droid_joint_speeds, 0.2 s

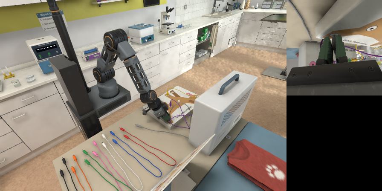R joints 82 33 118 84 20 -118, 186 -460 66, 39 -37 -84, 68 73 -1, 11. Torso joints 575. Base. Camera -299 -886 699, 49 65 -58, 75 -65 -8

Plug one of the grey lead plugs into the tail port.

[0.00, 0.08, -0.02, 0.15, -0.01, -0.16, 1.00, 0.000, 0.000, 0.000, 0.00]
